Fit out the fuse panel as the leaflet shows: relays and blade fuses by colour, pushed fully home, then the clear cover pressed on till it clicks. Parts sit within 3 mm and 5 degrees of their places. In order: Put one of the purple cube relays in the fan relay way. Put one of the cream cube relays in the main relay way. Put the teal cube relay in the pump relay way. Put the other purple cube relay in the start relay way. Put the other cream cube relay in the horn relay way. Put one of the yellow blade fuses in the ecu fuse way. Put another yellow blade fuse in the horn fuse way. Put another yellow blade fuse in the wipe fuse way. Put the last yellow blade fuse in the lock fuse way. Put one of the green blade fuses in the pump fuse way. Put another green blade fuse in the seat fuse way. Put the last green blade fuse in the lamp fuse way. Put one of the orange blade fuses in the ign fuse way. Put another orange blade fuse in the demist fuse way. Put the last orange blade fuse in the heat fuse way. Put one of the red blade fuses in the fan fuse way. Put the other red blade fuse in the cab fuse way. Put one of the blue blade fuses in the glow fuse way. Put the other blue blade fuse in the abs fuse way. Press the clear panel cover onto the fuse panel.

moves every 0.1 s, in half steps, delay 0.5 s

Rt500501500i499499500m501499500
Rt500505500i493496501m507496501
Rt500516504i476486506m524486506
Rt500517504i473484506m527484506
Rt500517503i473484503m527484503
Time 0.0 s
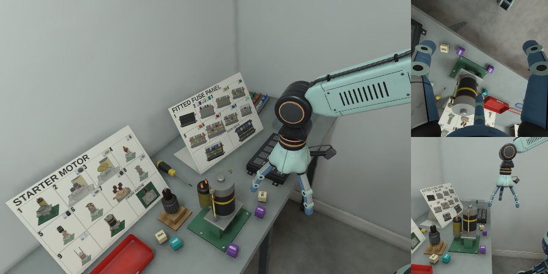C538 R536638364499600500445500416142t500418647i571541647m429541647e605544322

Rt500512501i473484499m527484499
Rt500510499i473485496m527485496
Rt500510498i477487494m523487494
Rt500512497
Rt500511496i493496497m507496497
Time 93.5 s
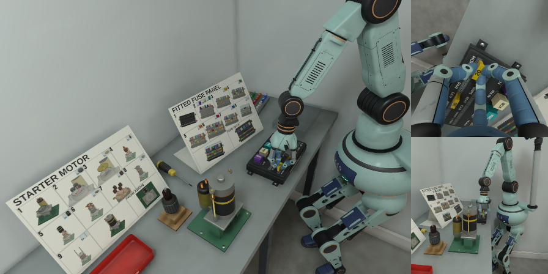C538 R549681428489598486419499558001t500489644i504506643m495506644e606550446

R500490500
R501490501499502501500
R501496501497502503500
hold
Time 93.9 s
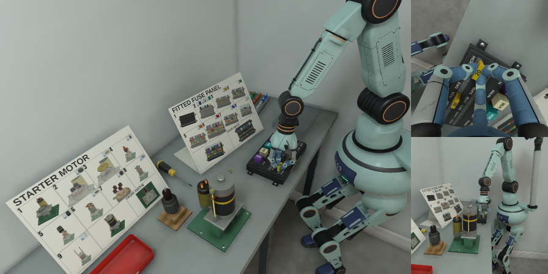C538 R549681428489598486419499558001t500489644i504506643m495506644e606550446

hold
R499504499501498499500
R500508497
R501510499
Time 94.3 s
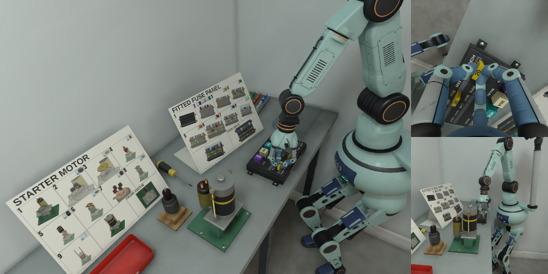C538 R549680428488598486419499559001t500489644i504506643m495506644e608549447

R500510500
R500506500
hold
hold
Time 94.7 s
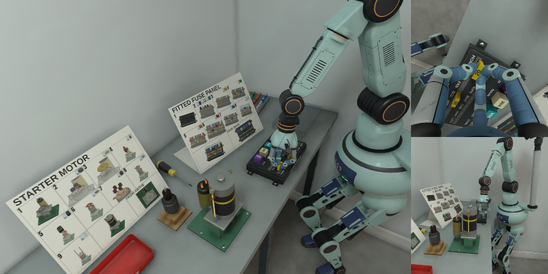C538 R549681428489598486419499558001t500489644i504506643m495506644e607549446

R500510500
R500520500
R500524500
R500526500t500530478
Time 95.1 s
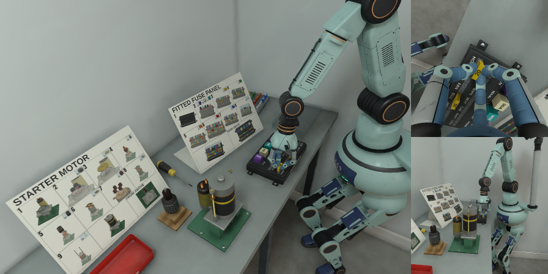C538 R549682428489598486419499558001t500489644i504506643m495506644e606550446

R500528500
R500524500
hold
hold
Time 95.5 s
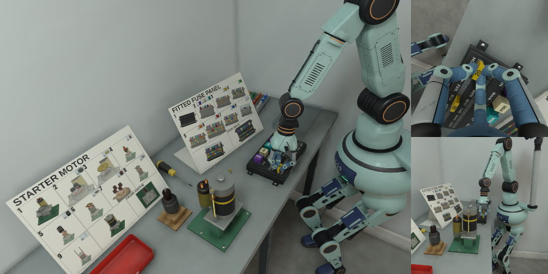C538 R549683428488598486419499558001t500489644i504506643m495506644e604550446

R500510500
R500498500
R500498500
hold
hold
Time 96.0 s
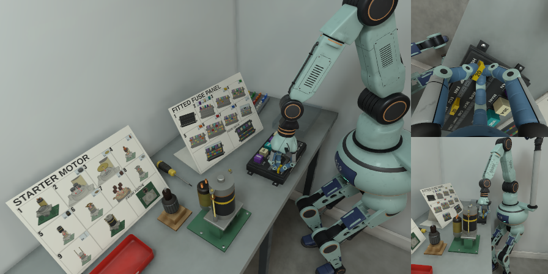C538 R549685428488598486419499558001t500490643i504506643m495506644e603551446

Rt500499497i498495497m504495496
R500498500t500484499i513503503m489504503
Rt500486497
Rt500484498i510503503
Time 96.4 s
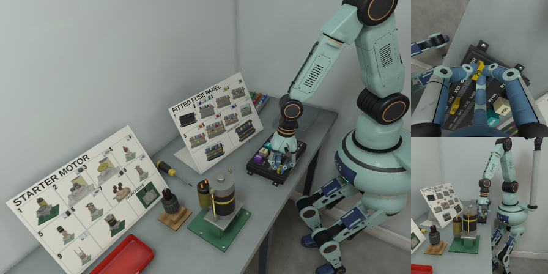C538 R549684428489598486419499558001t500489644i504506643m495506644e604551446

Rt500499501i512504503m493502502
Rt500506502i504502501m497501500
Rt500508503i501500500m499500500
Rt500505502i497499499m499500500
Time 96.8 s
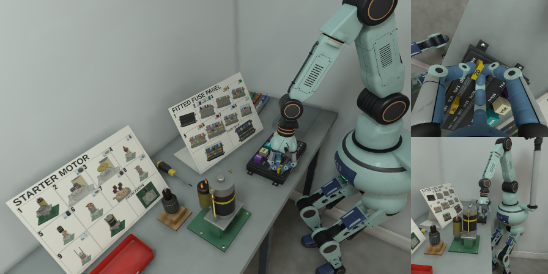C538 R549684428489598486419499558017t500478642i512508645m489508646e604551446

Rt500501502
Rt500499502
hold
Ri499500500
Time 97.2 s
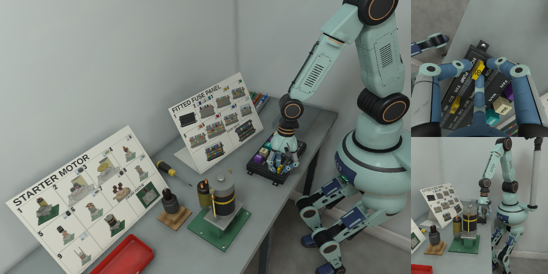C538 R549684428489598486419499558026t500479644i520511647m483510647e604550446

R500498500
R500484500
R500468503t500499500
R501464520501498499500
R504468544
R508482579503500500500
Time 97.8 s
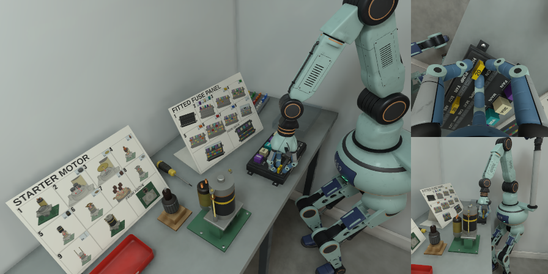C538 R549684428489598486419499558024t500479646i517510647m483509647e604550446

R512494607504498498500
R515500622504498496500
R515502625504498496500t500499500
R513502624505498497500
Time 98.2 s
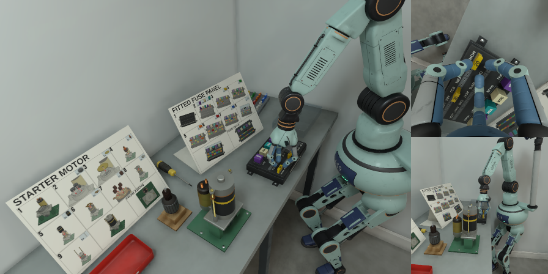C538 R550677433489598486418499557024t500478646i517510647m483509647e610548448

R515500625505498497500
R515500628505498497500
R515502628505498497500
R513502627505496497500
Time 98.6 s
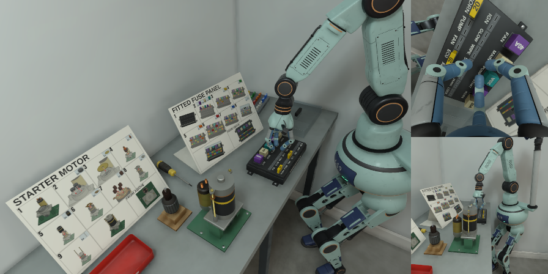C538 R552676458491599488417499556024t500478646i517510647m483509647e611547452

R513502627
R512502628505498497500
R509502628505498497500
R501502629505498497500
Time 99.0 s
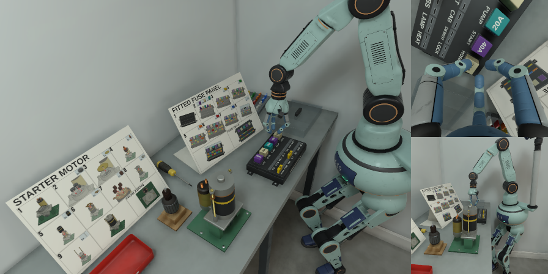C538 R555676485493599490416499555025t500477646i517510647m483509647e607549459

R489504627505498497500
R473504623505496497500
R462502621505496497500
R448502617505498497500
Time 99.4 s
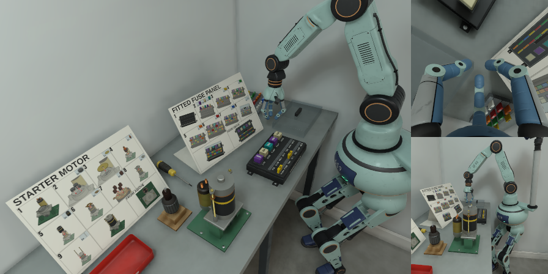C538 R557676513495600492415499553025t500477646i517510647m483509647e602553471

R437502610507498498500
R427502606507498498500
R425504602504498498500
R432510589504498498500
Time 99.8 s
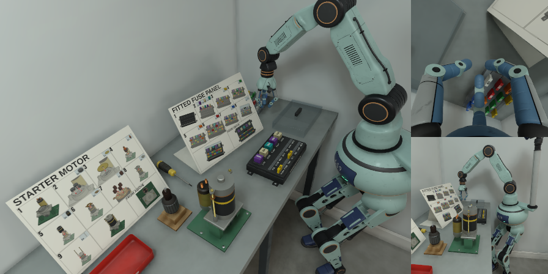C538 R551676540497600495414500551025t500477646i517510647m483509647e595563487

R443516573
R464524543504498501500
R484532518
R493522505
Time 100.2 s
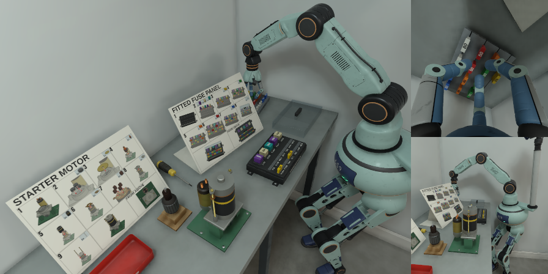C538 R537676563500600498413501549025t500477646i517510647m483509647e586579502

hold
hold
R501500499
hold
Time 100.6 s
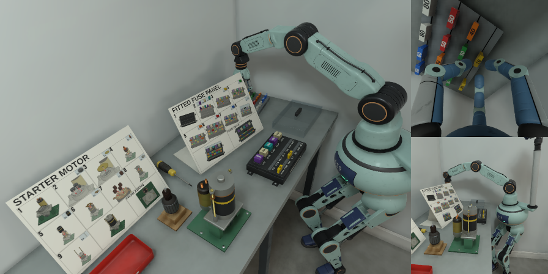C538 R528681574500600499412500548025t500477646i517510647m483509647e581593510

R500502500
R501512501
R501522501
R501526501500502500500
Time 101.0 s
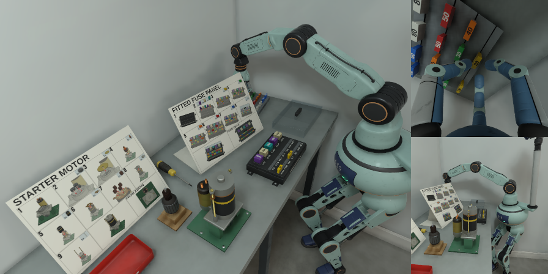C538 R528682574500600500412500548025t500477646i517510647m483509647e581594510

R500526500
hold
hold
R500500500
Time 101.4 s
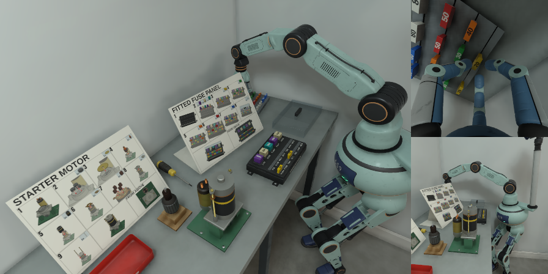C538 R528684574500600500412500548025t500477646i517510647m483509647e581595510

hold
Rt500504500i496497500m505498500
hold
Rt500504500i495497500m505498500
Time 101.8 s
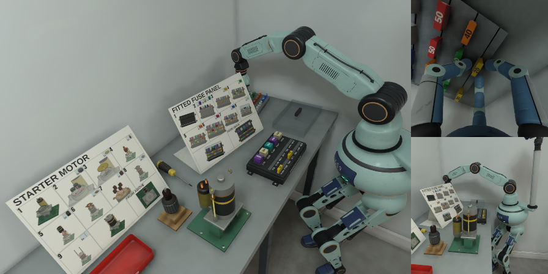C538 R528688574500600500413500549025t500477646i517510647m483509647e580596511

Rt500504501i495497500m505497500
Rt500504500i495498500m505497500
Rt500505500i495497500m505497500
R500498500t500501500i495497500m505497500
R500484500i500499499m506496499
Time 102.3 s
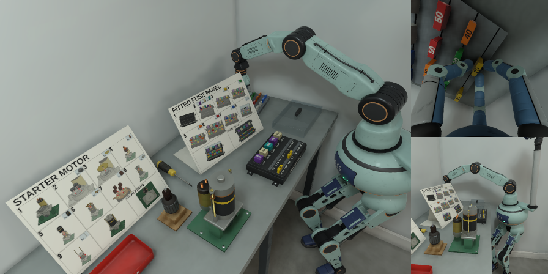C538 R528688574500600500413500549017t500481646i513507647m487508647e580596511

R501464499t500508496i490494494m510494494
R506440490t500523487i475485479m525485479
R513424477t500534477i463479462m535479461
R531440447499502499500t500535475i462478458m537478457
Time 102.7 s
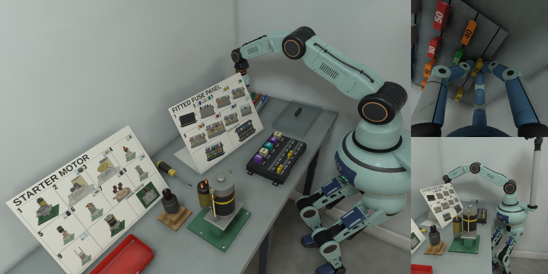C538 R528688574500600500413500549009t500483647i509505648m491506648e580596511

R549470418m536478458
R556488400500502500500t500533476
R560496393500504500500
R563498390499504499500
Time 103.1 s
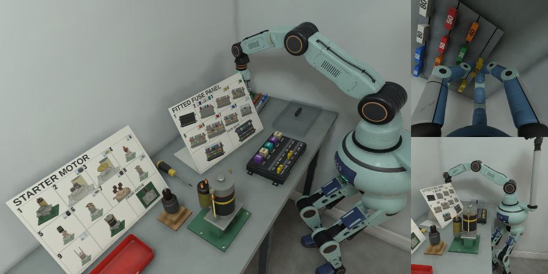C538 R530676571499600500413499549001t500486646i506503645m496503645e583588507

R561500389499504499500
R554500388
R547500384499504499500
R538500379
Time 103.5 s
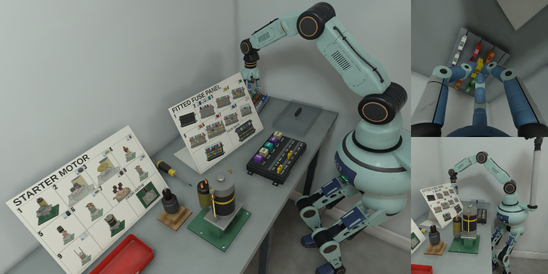C538 R542672551499600501414499551001t500487645i506503645m496504645e591568492

R529500376497504497500
R518500377
R507500375499504499500
R497500374
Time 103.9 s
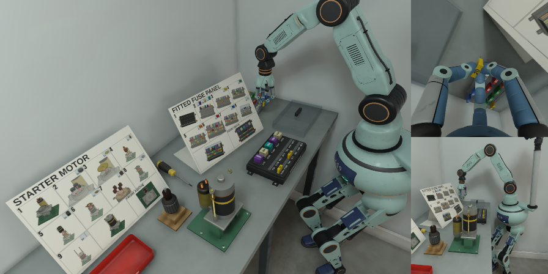C538 R554672527499600501416499554001t500487645i506503645m496504645e600555475

R488498375499504499500
R478500377
R474500378497502500500
R471500378497504500500
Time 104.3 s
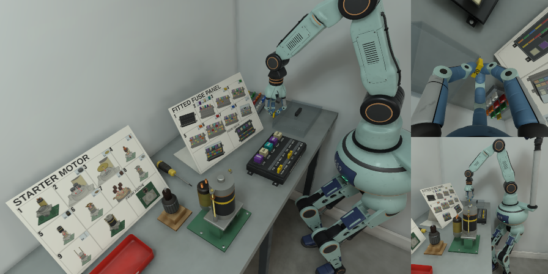C538 R559672500500600501417499556001t500487645i506503645m496504645e608549461

R471502378
R475508392497502500500
R479518415497502500500
R484528449
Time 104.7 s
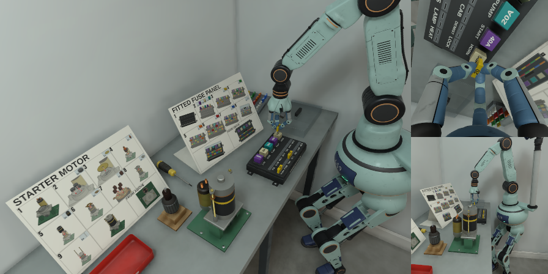C538 R556672473500600501418499558001t500487645i506503645m496504645e613547453

R490532478
R497522495
hold
hold
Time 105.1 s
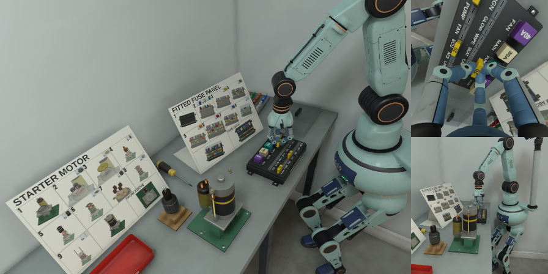C538 R552674450500600501420500559001t500487645i506503645m496504645e611547449

hold
R500506500503504500500
R497510500506506500500
R497512500
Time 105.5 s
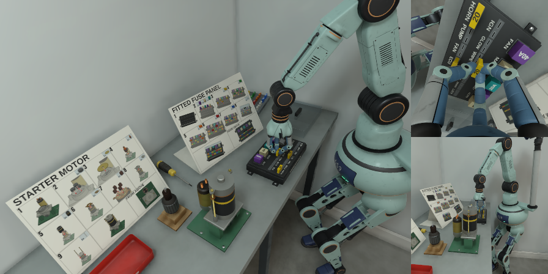C538 R551678447500600500420500560001t500487645i506503645m496504645e607549449

R500510500
R501510501501500499500
R500508500
R500504500500500500500
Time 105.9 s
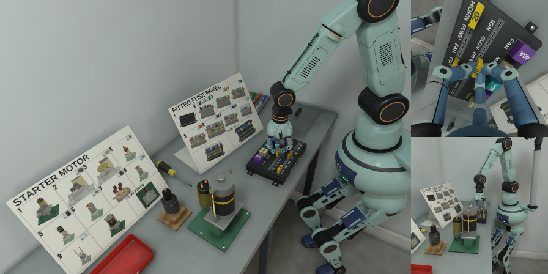C538 R551679447500600502421499561001t500487645i506503645m496504645e606550448

hold
hold
R500512500
R500520500
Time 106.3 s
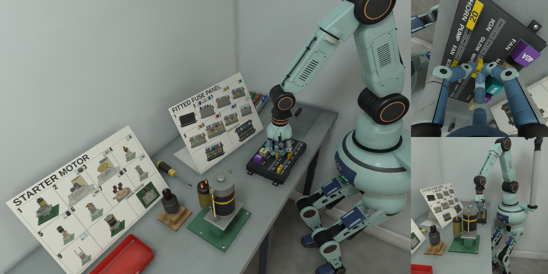C538 R551681447501600503421499562000t500487645i505503645m496504645e604550448

R500524500
R500526500t500532477m535478459
R500528500
R500524500
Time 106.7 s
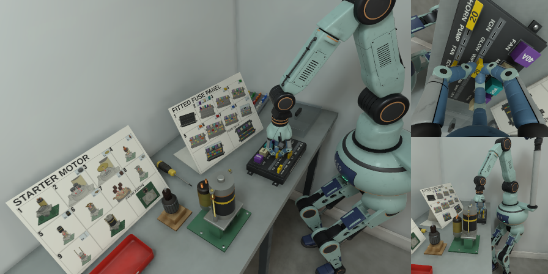C538 R551682447501600503421499562000t500487645i505504645m496504645e603551448

hold
Ri463478460
R499510501
R499500501
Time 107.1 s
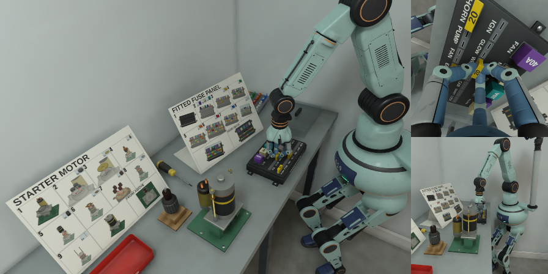C538 R551684447500600502421499562000t500488644i505504645m496504645e601552448

R500498500
hold
hold
Rt500516490i476485479m523485479
Rt500484499i510505501m489504501
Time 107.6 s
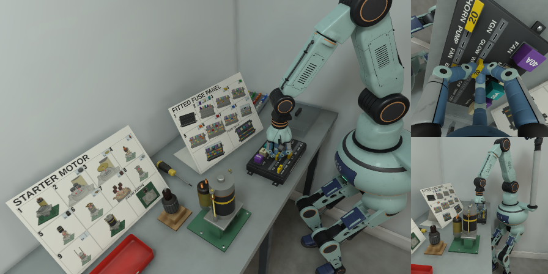C538 R551684447501600502421499562000t500488645i505504645m496504645e602551448

Rt500485498i511506502m488505502
Rt500486497m488506502
Rt500495500m490505502
Rt500503503m496502501
Rt500505504
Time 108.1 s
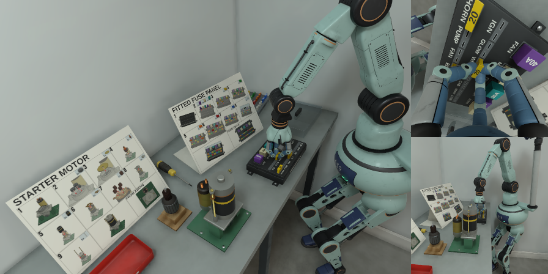C538 R551684447501600503421499562003t500485645i506504645m495504645e602551448

Rm501500500
hold
hold
hold
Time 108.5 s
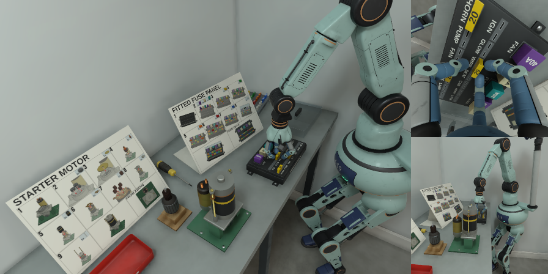C538 R551684447501600503421499562028t500473644i516509647m483510647e602551448

R499484501
R499468504
R503462518
R505464539
R507472573500498500500
